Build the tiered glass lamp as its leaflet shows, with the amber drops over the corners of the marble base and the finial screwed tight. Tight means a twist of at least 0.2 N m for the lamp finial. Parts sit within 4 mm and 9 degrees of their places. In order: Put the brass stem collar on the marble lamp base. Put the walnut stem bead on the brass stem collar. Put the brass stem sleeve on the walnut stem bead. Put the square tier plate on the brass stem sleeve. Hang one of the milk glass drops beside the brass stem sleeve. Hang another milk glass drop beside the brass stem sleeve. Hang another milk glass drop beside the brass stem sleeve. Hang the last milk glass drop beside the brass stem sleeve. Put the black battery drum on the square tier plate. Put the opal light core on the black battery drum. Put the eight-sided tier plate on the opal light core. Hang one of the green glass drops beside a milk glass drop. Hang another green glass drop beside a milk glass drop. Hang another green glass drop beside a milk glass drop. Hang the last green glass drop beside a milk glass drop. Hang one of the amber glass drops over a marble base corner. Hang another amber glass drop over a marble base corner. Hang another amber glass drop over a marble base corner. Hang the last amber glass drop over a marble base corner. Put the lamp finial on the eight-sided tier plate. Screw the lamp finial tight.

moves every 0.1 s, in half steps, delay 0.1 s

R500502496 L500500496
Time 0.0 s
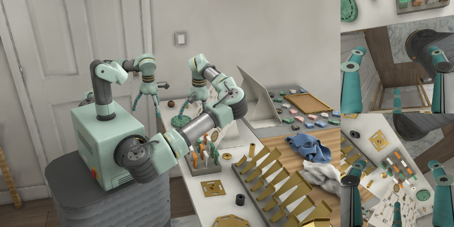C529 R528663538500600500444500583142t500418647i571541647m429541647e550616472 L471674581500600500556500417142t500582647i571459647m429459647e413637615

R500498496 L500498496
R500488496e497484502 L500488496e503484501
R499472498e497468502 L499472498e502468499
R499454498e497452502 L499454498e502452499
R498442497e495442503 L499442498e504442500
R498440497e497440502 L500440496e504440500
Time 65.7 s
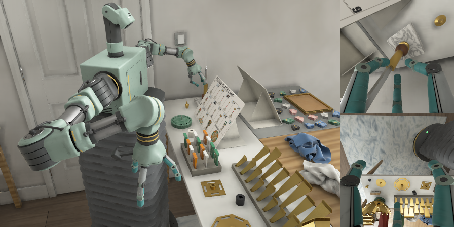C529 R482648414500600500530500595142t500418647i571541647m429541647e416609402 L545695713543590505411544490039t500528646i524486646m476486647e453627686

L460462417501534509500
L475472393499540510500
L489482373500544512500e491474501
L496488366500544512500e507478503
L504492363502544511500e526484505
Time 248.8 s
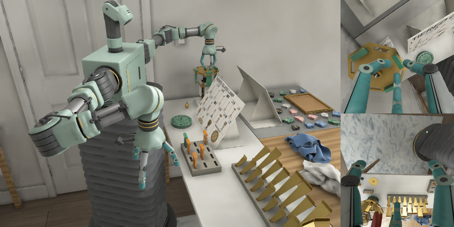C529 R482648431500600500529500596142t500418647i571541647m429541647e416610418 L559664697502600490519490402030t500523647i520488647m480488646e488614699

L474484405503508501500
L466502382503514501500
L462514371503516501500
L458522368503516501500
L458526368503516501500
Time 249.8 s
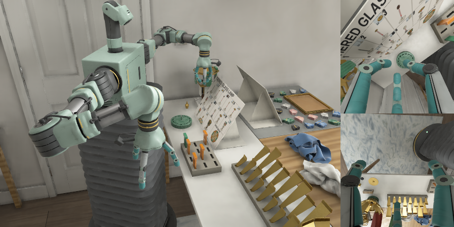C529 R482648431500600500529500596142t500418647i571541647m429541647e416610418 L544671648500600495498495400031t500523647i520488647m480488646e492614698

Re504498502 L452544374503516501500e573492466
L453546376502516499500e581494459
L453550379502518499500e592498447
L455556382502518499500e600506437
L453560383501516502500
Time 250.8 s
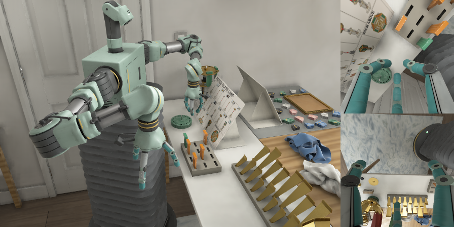C529 R482648431500600500529500596142t500418647i571541647m429541647e416610418 L525694597500600500473500404031t500523647i520488647m480488646e533622665

L439542387500510500500
L444534403500506500500
L454524423
L471514454
hold
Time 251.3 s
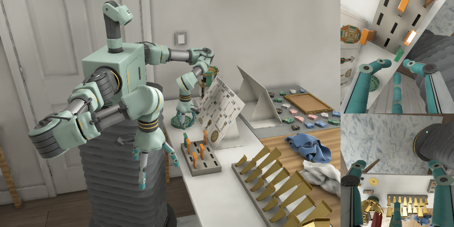C529 R482648431500600500529500596142t500418647i571541647m429541647e416610418 L514701577500600500469501405031t500523647i520488647m480488646e544632639

hold
hold
hold
hold
hold
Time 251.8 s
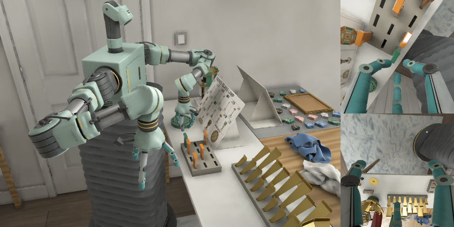C529 R482648431500600500529500596142t500418647i571541647m429541647e415610418 L514701576500600500469500405031t500523647i520488647m480488646e544632638

L499502503
L499502506
hold
hold
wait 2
L500520500
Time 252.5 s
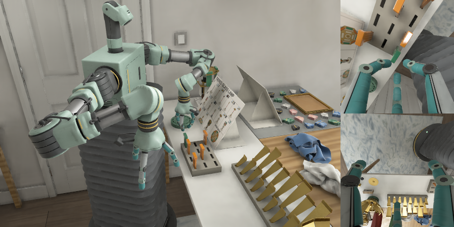C529 R482648431500600500529500596142t500418647i571541647m429541647e416610418 L514701577500600500469500405031t500523647i520488647m480488646e544632639

L500540500500502500500
L498562501
L498570501t500495500i497503500m502502501
L498562501t500494500i496503500m503502501
L498546501t500494499i496503500m504502500
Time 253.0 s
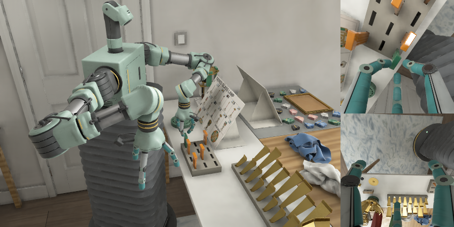C529 R482648431500600500529500596142t500418647i571541647m429541647e416610418 L514712577500600500468500405025t500520647i518490647m481489647e543639639

L499526503t500494500i495502500m505503500
Lt500499500i499500500m505503500
Lt500501500m505503500
L497504502i500500499m506503499
Lm506503499
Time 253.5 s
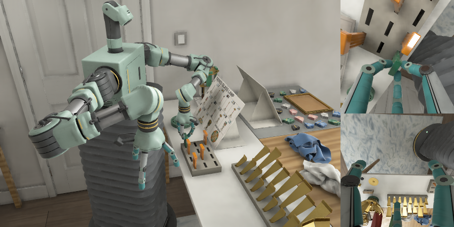C529 R482648431500600500529500596142t500418647i571541647m429541647e416610418 L514715577500600500468500405020t500517647i518490647m486493647e542641639

Lm506503499
Lm506502500
Lt500498499i496502498m504501498
Lt500493497i491505496m508503495
Lt500490495i486508493m512506491
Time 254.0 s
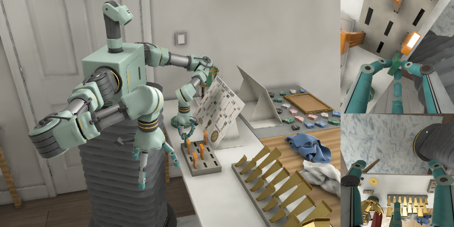C529 R482648431500600500529500596142t500418647i571541647m429541647e416610418 L514715577500600500468500405015t500516646i518490647m490496647e542641639

L498498501t500490496i484508493m513506492
L498478501t500493497
L498452501i485509492m510501495
L498416501
L499392503m510500496
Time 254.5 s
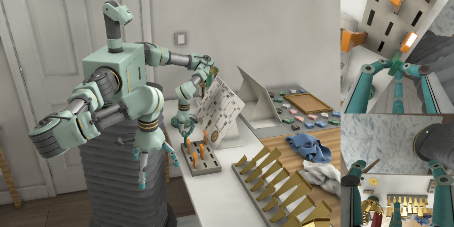C529 R482648431500600500529500596142t500418647i571541647m429541647e416610418 L514708577500600500468500405010t500512644i517490646m493500644e543637639

L503390505
L514406510500498500500m510499496
L541428524500486500500
L569440542500472500500
L592448560501460497500
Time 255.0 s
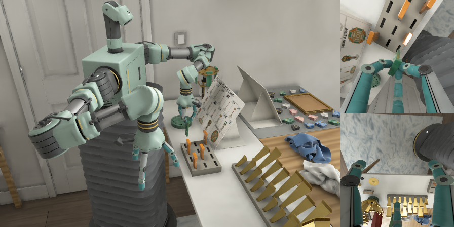C529 R482648431500600500529500596142t500418647i571541647m429541647e416610418 L520688580500600500474500403010t500512644i517490647m493500644e543623645

L602450573501454497500
L599448582502452496500i486510492m510498496
L595442587502452496500
L583436592502452496500
L575432594502452496500
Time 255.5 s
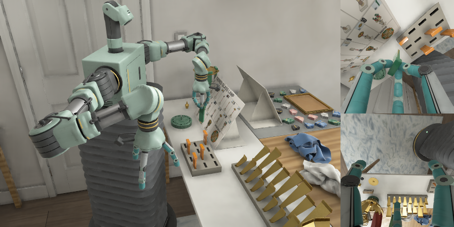C529 R482648431500600500529500596142t500418647i571541647m429541647e415610418 L541676597502600501509501400009t500512644i518491647m493499644e533613666

L564428599502452496500
L557426603503452498500m510497496
L551426607503452498500
L545426609503452498500
L539428612503452498500i485508492m510503494
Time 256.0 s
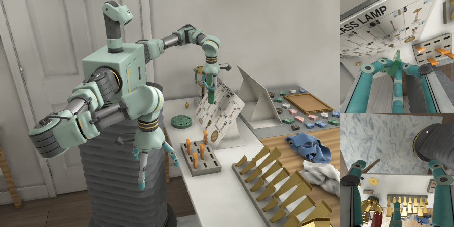C529 R482648431500600500529500596142t500418647i571541647m429541647e416610418 L554661619503600504543502410009t500511644i518491647m493499644e520607679

L533428614503452498500
L530430616504452500500
L528432620506452499500
L527436622506452499500
L524442624506452499500
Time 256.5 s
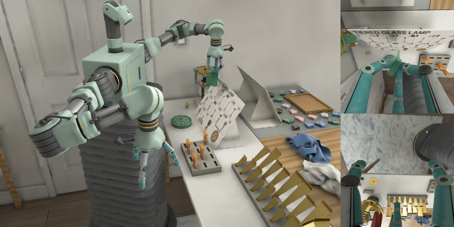C529 R482648431500600500529500596142t500418647i571541647m429541647e416610418 L561645644502600507572503431009t500511644i518490646m493500644e510603687

L523446627504452500500
L521452628504452500500
L521456631504452500500e483472506
L519462632507454500500i486509493m510501495e487464501
L517468636506466501500e486464500
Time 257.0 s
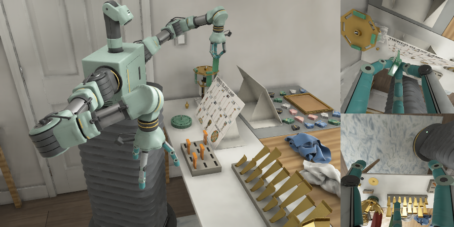C529 R482648431500600500529500596142t500418647i571541647m429541647e416610418 L566635672499600508592504460009t500511644i518490646m493500644e504600690

L515474637504480500500
L511482639
L510490640
L503502640504500500500
L495514640
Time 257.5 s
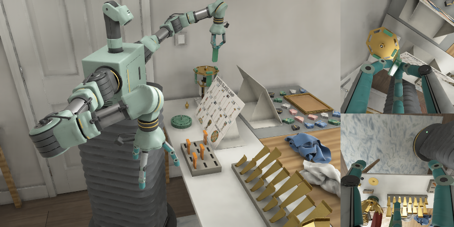C529 R482648431500600500529500596142t500418647i571541647m429541647e416610418 L569632702498600509595505469009t500511644i518491647m493500644e503596690

L481530632
L469544623
L449560603
L435570581m510500495
L430568551
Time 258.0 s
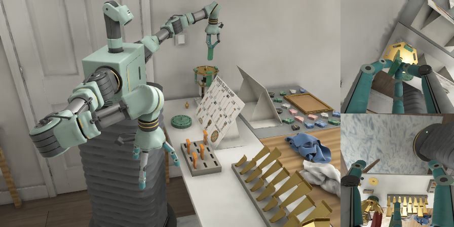C529 R482648431500600500529500596142t500418647i571541647m429541647e416610418 L561642727498600509595505469009t500511644i518491647m493500644e500601692

L437556528
L458534508
L477516500
L493504497
hold
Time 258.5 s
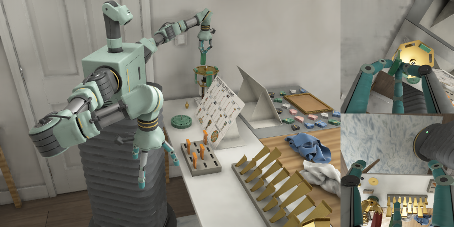C529 R482648431500600500529500596142t500418647i571541647m429541647e416610418 L553649730498599510595505469009t500511644i518491647m493500644e492610697

hold
hold
L494500499497504499500
L493502497494508499500
L495506496494508499500
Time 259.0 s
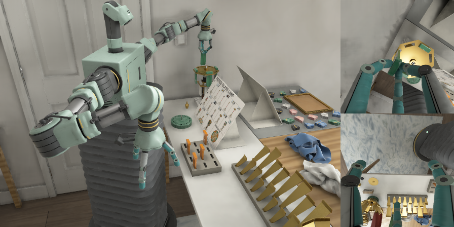C529 R482648431500600500529500596142t500418647i571541647m429541647e416610418 L553649730498600509594505467009t500511644i518491647m493500644e492610697

L497510495
L498512497
L496514498i485509492m510499495
L496514498
L496514498
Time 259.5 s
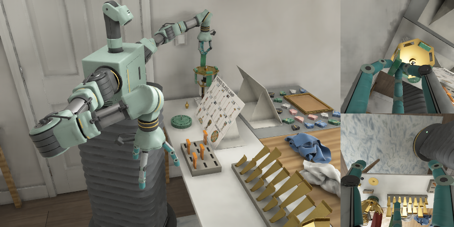C529 R482648431500600500529500596142t500418647i571541647m429541647e416610418 L553652730499600508594504465009t500511644i518491647m493499643e491612698

L497514499
L497512499
L497510499
hold
hold
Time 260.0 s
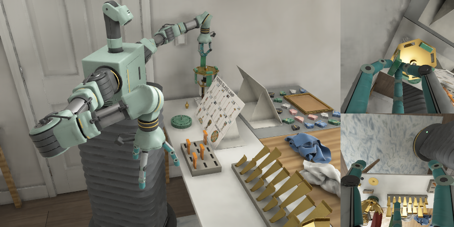C529 R482648431500600500529500596142t500418647i571541647m429541647e416610418 L553655730499600508594504465009t500511644i518491647m493499643e491612698

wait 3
L495498496
L495496496
hold
L497498495
hold
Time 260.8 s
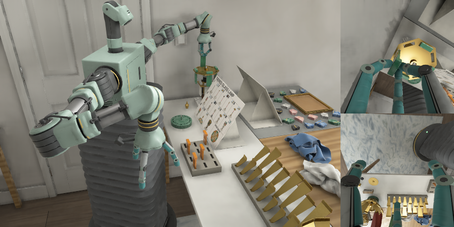C529 R482648431500600500529500596142t500418647i571541647m429541647e416610418 L553654730499600508594504465009t500511644i518491647m493499643e491613698

hold
hold
L497518499
L497536499500498500500i485510492m510499496
L494556499
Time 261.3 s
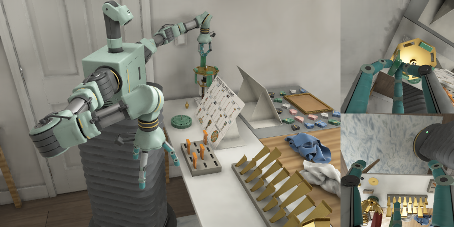C529 R482648431500600500529500596142t500418647i571541647m429541647e416610418 L553656730499600508594504465009t500511644i518491647m493499643e490614698

L494566499499496498500
L494570499499496498500
L497568499t500496498i489507494m507500497
L497554499500498500500t500499499i496502498m503500499
L497540499t500501500i501500500m499500500
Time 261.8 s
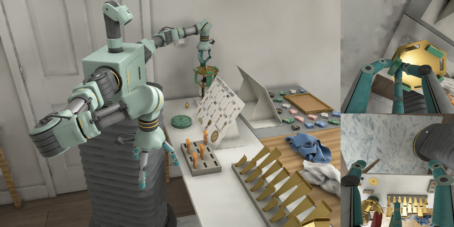C529 R482648431500600500529500596142t500418647i571541647m429541647e416610418 L553669730498600507594504467010t500511644i518491647m493499644e488617699

L497516499t500502500i501499500m498499500
L499500498t500503500i502499500m497498500
Lt500504500i503498500m496497500
Lt500508501i505497499m490492501
Lt500508502i502498500m490492502
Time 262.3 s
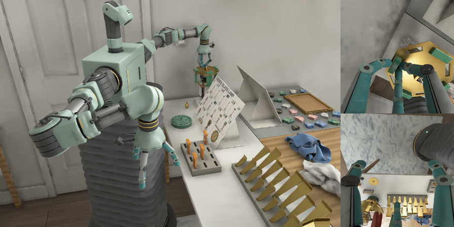C529 R482648431500600500529500596142t500418647i571541647m429541647e416610418 L553672730498600507594504468018t500516644i522489647m489497644e488617699

Lt500506502i499499500m492493503
Lt500503501i497501500m495495502
L496496498i497501500m498497501
L496478498i498501500
L496454498
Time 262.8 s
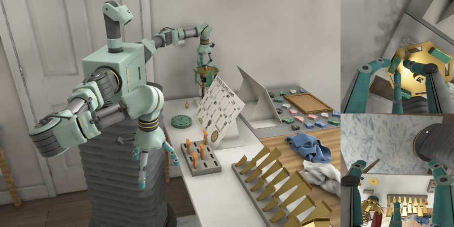C529 R482648431500600500529500596142t500418647i571541647m429541647e416610418 L553672730498600507595504468031t500523646i521488647m480488647e488617699

L497432488499496498500
L496418474499494498500
L493422448500492500500
L490436424500490500500
L489460396498490501500
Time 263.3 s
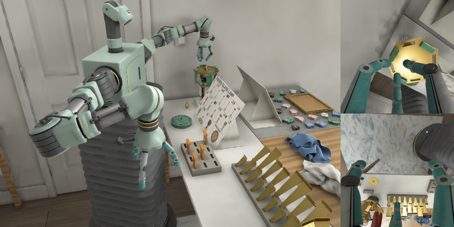C529 R482648431500600500529500596142t500418647i571541647m429541647e416610418 L552656723499600507596503471031t500523646i521488647m480488647e487616699

L488480378498488501500
Re506498501 L487500366498488501500e484500505
L487514362497488499500
L487526362496488500500
L490534363496488500500
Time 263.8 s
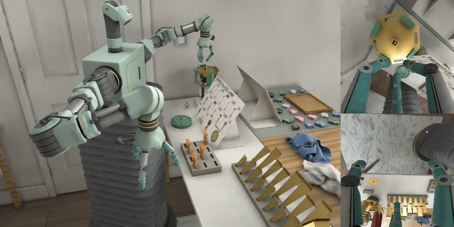C529 R482648431500600500529500596142t500418647i571541647m429541647e416610418 L550654699499600507598503479031t500523646i521488647m480488647e484618700

L489540365496488500500
L491546364497488499500
L489548365497488499500
L489550365496486500500
L489550365496486500500
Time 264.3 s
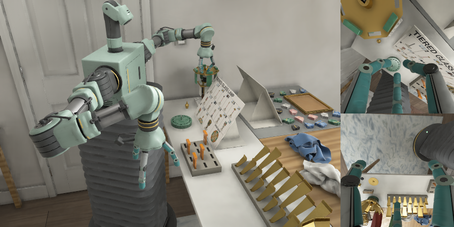C529 R482648431500600500529500596142t500418647i571541647m429541647e416610418 L548663670499600506599502487030t500523646i521488647m480488647e489615699

L487550366494486499500
L487550366496488498500
L486548367494488499500
L485546366496488500500e587464450
L482544365496488500500
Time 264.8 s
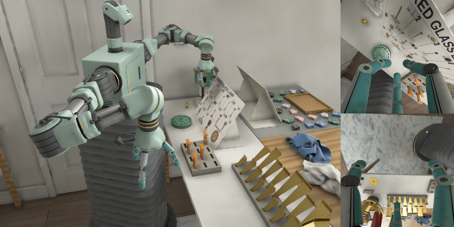C529 R482648431500600500529500596142t500418647i571541647m429541647e416611418 L546673643499600504600501497030t500523646i521488647m480488647e503609692

L482542365497488499500
L479542365496488498500
L476540364496486498500
L475538365494486499500
L473536366496488500500e596504393
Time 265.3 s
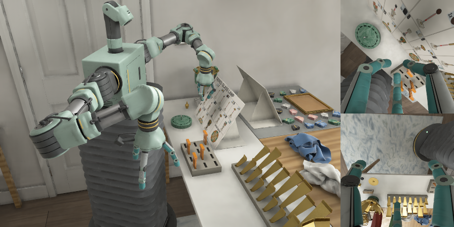C529 R482648431500600500529500596142t500418647i571541647m429541647e416611418 L542682611499600503600500507030t500523646i521488647m480488647e524606675

L473536366496488500500
L473534366497488499500
L471532367497488499500
L469532368496488498500
L468530369496488498500
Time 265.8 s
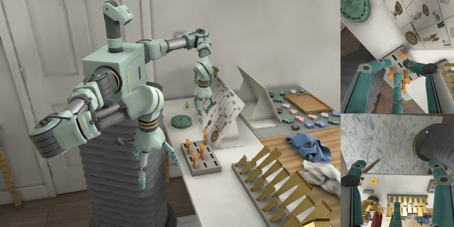C529 R482648431500600500529500596142t500418647i571541647m429541647e416611418 L537688585499600501599501515030t500523646i521488647m480488647e542611649

L466532370e545528361
L466530370499494498500
L464530371
L463530372
L461532373498500501500
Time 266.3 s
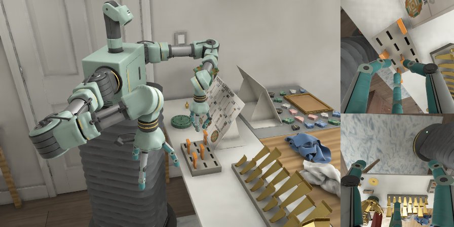C529 R482648431500600500529500596142t500418647i571541647m429541647e416611418 L530694557500600501598499520030t500523646i521488647m480488647e550618618

L461534378
L463530396
L471526419
L480516453
hold
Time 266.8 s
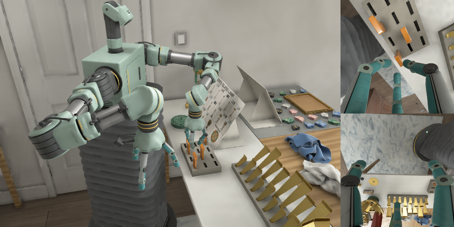C529 R482648431500600500529500596142t500418647i571541647m429541647e416611418 L523700534500600501598500520030t500523646i521488647m480488647e548624596

hold
hold
L499502503
L499504503
L499520503
